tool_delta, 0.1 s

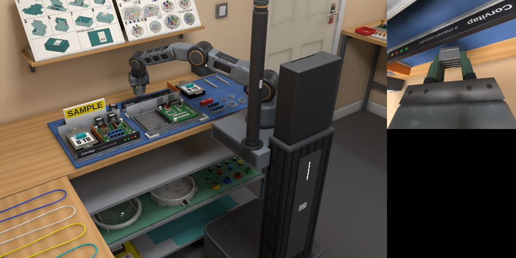R -302 865 1814, -11 96 26, -93 -1 -36, 35. Base. Camera 1810, -1 52 85, 100 2 0

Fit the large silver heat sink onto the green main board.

R523485476508501524489 B500500500
